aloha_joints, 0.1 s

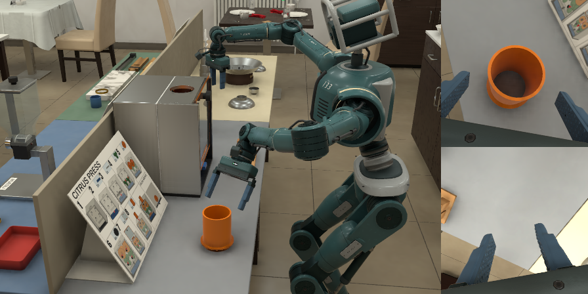R joints 122 47 -125 70 -68 88 -29, 539 -389 999, 0 -2 -100, 70 -72 1, 51. L joints 112 65 -126 128 -127 94 124, 416 384 896, 32 56 -76, 87 -50 0, 110. Torso joints 329. Base. Camera 251 1732 1685, 12 -90 -41, -99 -13 -1
[1.954, 1.140, -2.195, 2.226, -2.209, 1.643, 2.166, 1.00, 2.124, 0.829, -2.182, 1.218, -1.185, 1.536, -0.501, 0.47, 0.329, 0.000, 0.000, 0.000]

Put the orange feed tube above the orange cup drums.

[1.924, 1.143, -2.208, 2.189, -2.243, 1.604, 2.156, 1.00, 2.124, 0.829, -2.182, 1.218, -1.185, 1.536, -0.501, 0.47, 0.329, 0.000, 0.000, 0.000]
